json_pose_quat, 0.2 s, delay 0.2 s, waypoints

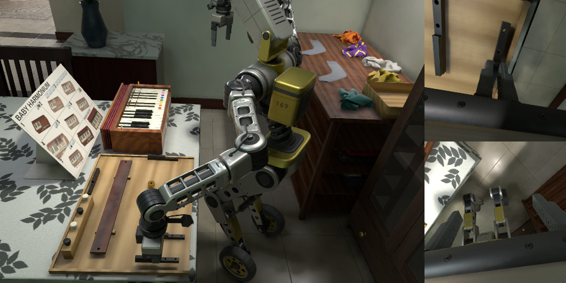R 370 -162 334, 0 0 -100, 0 -100 0, 110. L -18 717 52, 0 1 -100, -58 82 0, 9. Base. Camera -385 1056 824, 42 -68 -60, -82 -57 6
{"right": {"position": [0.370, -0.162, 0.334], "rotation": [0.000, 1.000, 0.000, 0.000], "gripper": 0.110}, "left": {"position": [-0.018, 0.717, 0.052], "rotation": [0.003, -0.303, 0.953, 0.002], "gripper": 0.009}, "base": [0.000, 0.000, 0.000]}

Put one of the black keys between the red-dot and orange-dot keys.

{"right": {"position": [0.369, -0.163, 0.334]}, "left": {"position": [0.026, 0.677, 0.131], "rotation": [0.002, -0.177, 0.984, 0.000], "gripper": 0.000}}
